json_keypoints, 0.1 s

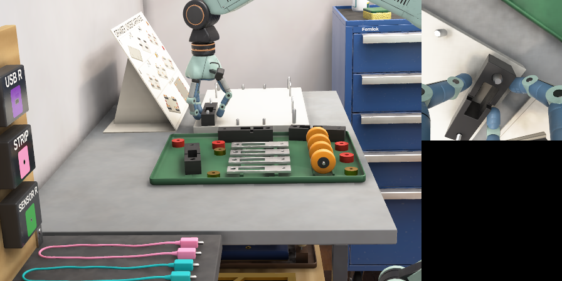R 601 -165 805, 1 -1 -100, 99 11 1, 48, tips 0 -36 146, 25 17 145, -25 17 145. Base. Camera 243 1546 1238, 19 -94 -28, -98 -19 -4
{"arm": {"points": [599.6, -163.5, 924.9, 566.8, -168.4, 804.7, 634.6, -160.8, 805.2], "thumb": [0.0, -35.6, 146.4], "index": [25.1, 17.3, 145.0], "middle": [-24.9, 17.2, 145.0]}, "base": [0.0, 0.0, 0.000]}

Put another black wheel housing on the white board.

{"arm": {"points": [599.6, -163.5, 925.1, 564.4, -168.7, 804.8, 637.2, -160.6, 805.5], "thumb": [0.0, -35.4, 146.3], "index": [29.1, 18.3, 146.0], "middle": [-29.9, 18.2, 146.0]}, "base": [-0.2, 0.1, 0.000]}
